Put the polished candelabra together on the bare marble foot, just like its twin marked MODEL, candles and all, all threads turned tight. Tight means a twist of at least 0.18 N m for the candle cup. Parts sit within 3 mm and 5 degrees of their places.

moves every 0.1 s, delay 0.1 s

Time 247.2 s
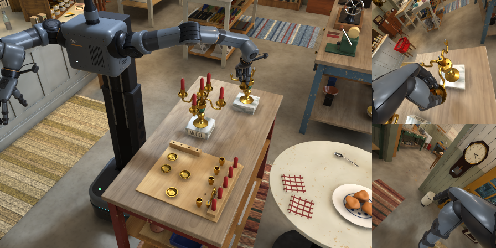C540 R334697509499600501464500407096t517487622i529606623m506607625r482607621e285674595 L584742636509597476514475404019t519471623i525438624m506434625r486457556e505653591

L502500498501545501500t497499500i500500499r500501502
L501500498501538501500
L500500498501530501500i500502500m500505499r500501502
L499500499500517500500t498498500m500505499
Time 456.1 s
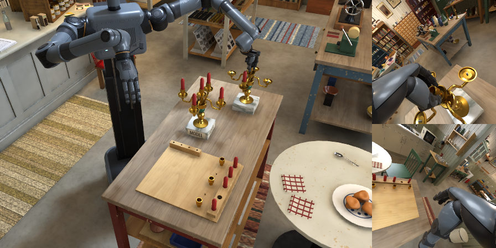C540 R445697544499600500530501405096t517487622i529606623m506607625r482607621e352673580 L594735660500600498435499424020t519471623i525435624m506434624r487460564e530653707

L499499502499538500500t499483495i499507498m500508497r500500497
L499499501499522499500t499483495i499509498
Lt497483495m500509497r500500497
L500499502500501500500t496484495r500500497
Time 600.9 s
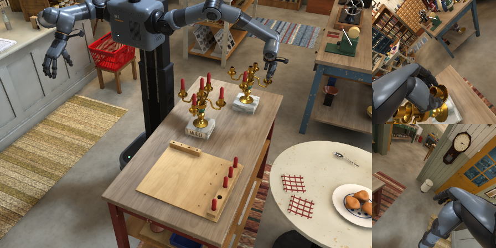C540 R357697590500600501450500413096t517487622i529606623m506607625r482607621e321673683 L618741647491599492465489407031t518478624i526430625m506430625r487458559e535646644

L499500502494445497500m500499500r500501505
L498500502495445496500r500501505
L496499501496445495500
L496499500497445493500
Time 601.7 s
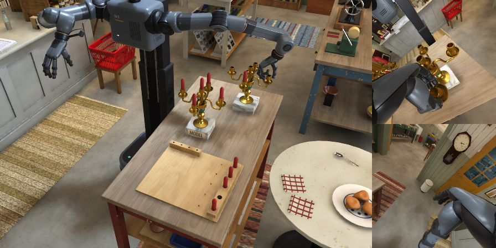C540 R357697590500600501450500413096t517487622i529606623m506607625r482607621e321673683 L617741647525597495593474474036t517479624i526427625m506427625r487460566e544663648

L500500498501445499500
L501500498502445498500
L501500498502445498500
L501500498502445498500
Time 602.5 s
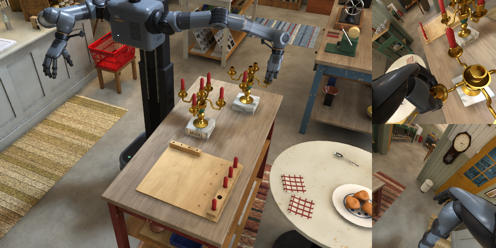C540 R357697590499600501450500413096t517487622i529606623m506607625r482607621e321673683 L617741647502595530516470594036t517479624i526427625m506427625r487460566e543659648

L502500501502445499500
L502499501502446499500
L502499501502446498500e487477497
L502500501502446498500
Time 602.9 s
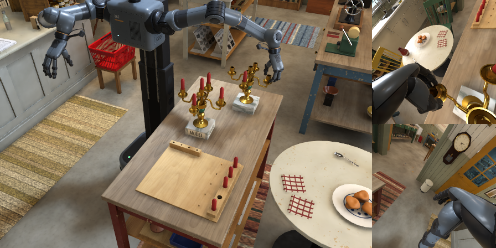C540 R357697590499600501450500413096t517487622i529606623m506607625r482607621e321673683 L617741647480595524441469574036t517479624i526427625m506427625r487460566e538651645

L502500502502449498500
L501499502503453498500
L501500501502460499500
L501500501501469499500
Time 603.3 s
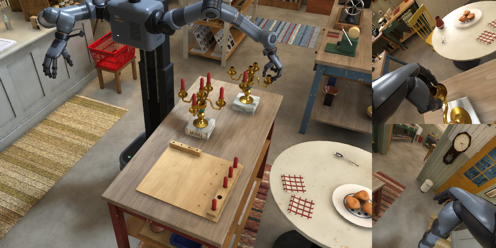C540 R357697590499600501450500413096t517487622i529606623m506607625r482607621e321673683 L618741647471595506406470513036t517479624i526427625m506427625r487460566e533643643

L501500501501482499500
hold
L500499500500499500500
hold
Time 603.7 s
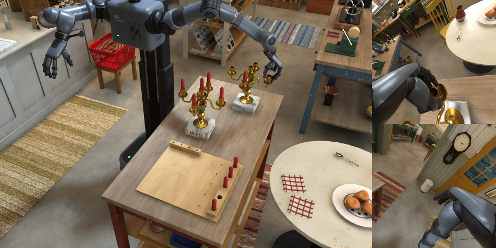C540 R357697590499600501450500413096t517487622i529606623m506607625r482607621e321673683 L618741647471596499405471491036t517479624i526427625m506427625r487460566e531643642

hold
Lt500497500i500504500m500504500
L500501500500501501500t500494500i499506500m500506500
Lm500506500
L500500500500503500500t500495500i499506500m500505500
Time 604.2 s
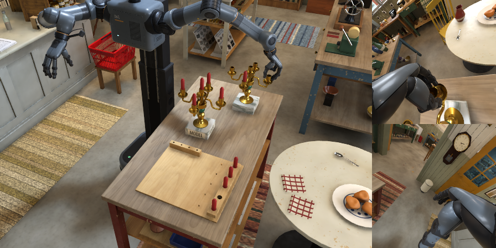C540 R357697590500600501450500413096t517487622i529606623m506607625r482607621e321673683 L618741647470595500405470492028t517476624i526431625m506432625r487460566e532643642

L500499499499513500500t500500499i500501500m500501500
L499499499499525501500t501493498i500504499m500504498r500500499
L499500499499536501500t501486496i499507498m500507497r500500497
L499500499498543501500t501483496i499509498m500508497
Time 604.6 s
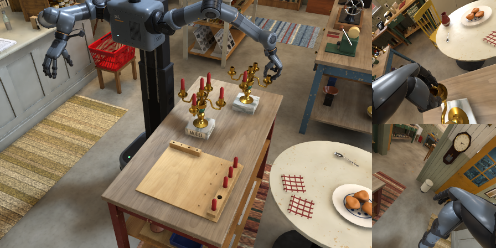C540 R357697590500600501450500413096t517487622i529606623m506607625r482607621e321673683 L618741647470595507406469518023t517474623i525434625m506434625r487460566e532643643

L499500499497549501500i499509497r500500497
L499500499498552501500r500500497
L498500499498554501500t501486497
L497500499498554502500t501487497i499507498m500506498r500500497
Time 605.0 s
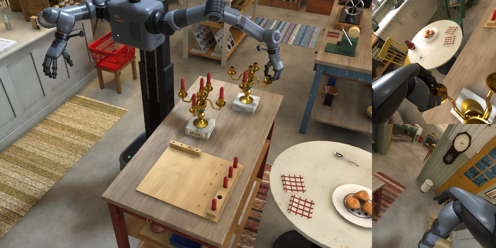C540 R357697590500600501450500413096t517487622i529606623m506607625r482607621e321673683 L617741647481595525444469577021t517472623i525435624m506435624r487460562e536648645

L497500500498554502500r500500497
L497500501498554502500t501488497m500505498
L497500502498554501500t500489497i500506498r500499498
L497500502498553501500r500499498
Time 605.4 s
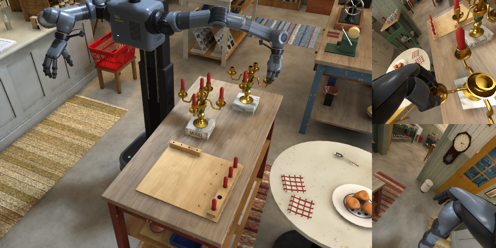C540 R357697590500600501450500413096t517487622i529606623m506607625r482607621e321673683 L617741647503596529519471594021t517472623i525434624m506435624r487460559e541658647

L498500502498553502500t500490498i500506499
L498500503498553502500r500499499
L498500503498553502500t501489497
L499500503498553501500
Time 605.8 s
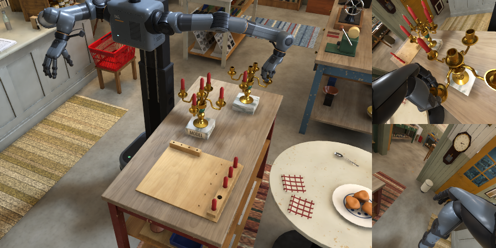C540 R357697590500600501450500413096t517487622i529606623m506607625r482607621e321673683 L617741647522596516582473550021t516473623i525435625m506435624r487458557e545665650

L499500503498554501500t502490498i500505499m500504499r500499499
L500500503498554501500
L500500503498553501500i500504499
L501499502498553502500t501491498
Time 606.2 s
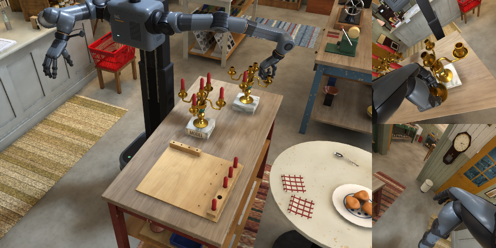C540 R357697590499600501450500413096t517487622i529606623m506607625r482607621e321673683 L617742647525597494593474474022t517473624i525435625m506435624r486457556e544665649

L501500502499554502500m500503499
L502500502499554501500t500492498
L502500501498553501500i500503499
L502499500498553501500m500502499
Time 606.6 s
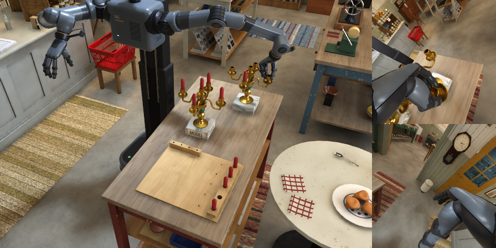C540 R357697590499600501450500413096t517487622i529606623m506607625r482607621e321673683 L618742647511597477546474415022t517473624i525435625m506435625r486457556e541657646

L502499500498554501500e489475499
L502500499498554501500t500491498i500504499m500503499
L502500499497553501500t500490498i500505499m500504499
L502500499498551501500i500506498m500505498
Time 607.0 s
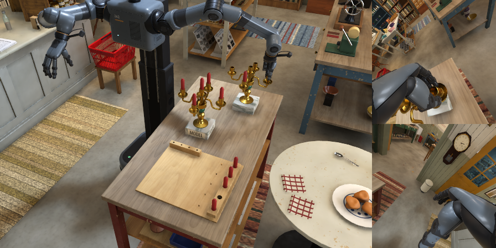C540 R357697590499600501450500413096t517487622i529606623m506607625r482607621e321673683 L618741647489596475469473409022t517473623i525434625m506435625r486457556e536647645

L502500499498545501500
L501500499498536500500
L501500500499520500500
L500500500499506500500t501490497
